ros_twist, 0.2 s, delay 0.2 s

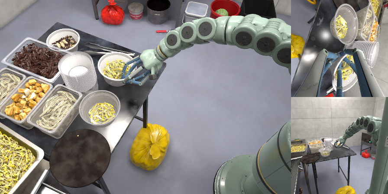R 501 600 113, 16 66 -73, 93 16 34, 0, tips 0 -2 192, 7 -2 191, 5 7 191, -5 7 191, -6 -2 194. Camera -115 715 905, 53 -18 -83, -31 -95 1

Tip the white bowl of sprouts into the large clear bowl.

twist: {linear: {x: -0.101, y: 0.052, z: 0.101}, angular: {x: 0.17, y: 0.25, z: -0.23}}
gripper: {position: 0.059}
thumb: {thumb_x: 0.000, thumb_y: 0.000, thumb_z: 0.000}
index: {index_x: 0.000, index_y: 0.000, index_z: 0.000}
middle: {middle_x: 0.000, middle_y: 0.000, middle_z: 0.000}
ring: {ring_x: 0.000, ring_y: 0.000, ring_z: 0.000}
little: {little_x: 0.000, little_y: 0.000, little_z: 0.000}
